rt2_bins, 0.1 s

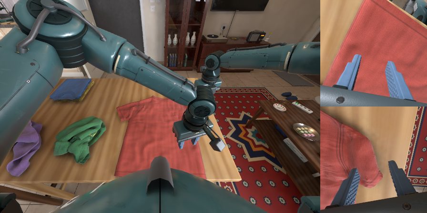R 552 -210 878, 1 0 -100, 29 -96 0, 50. L 320 -99 881, 1 -1 -100, -29 96 -1, 42. Base. Head 0 45. Camera 111 0 1281, 71 0 -71, 0 -100 0

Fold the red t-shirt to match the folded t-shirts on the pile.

0 126 126 128 128 128 117 140 119 119 127 127 128 117 157 128 128 128 128 128
